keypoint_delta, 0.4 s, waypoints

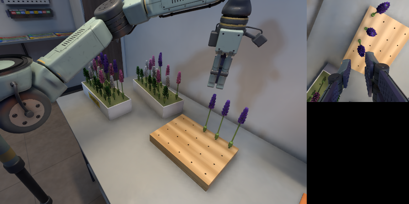R 200 209 432, 0 100 0, -37 0 -93, 23. Base. Camera 461, 1 56 83, 100 -2 0

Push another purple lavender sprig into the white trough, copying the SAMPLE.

R503501494502500498502500498
